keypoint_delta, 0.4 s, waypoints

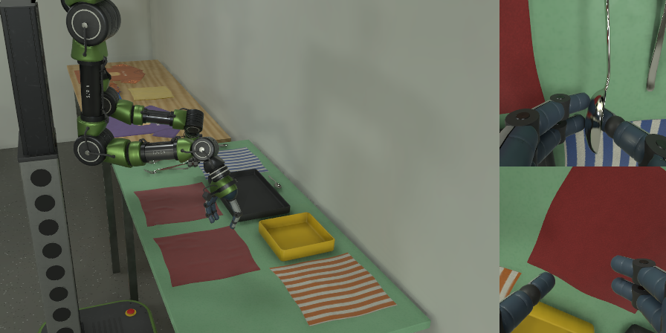R -56 861 1427, 0 100 0, -82 0 57, 53, tips 0 -35 145, 12 35 146, -12 35 146. L -212 946 2019, -1 100 5, -22 -5 98, 0, tips 0 14 144, 12 -2 145, -12 -4 145. Base. Camera 1014, 1 43 90, 100 -3 0

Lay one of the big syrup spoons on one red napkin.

R500500500496500502504500497t500500500i500499500m500499500 L506493412528491537507499530t500495498i500504498m500502499 B500500500
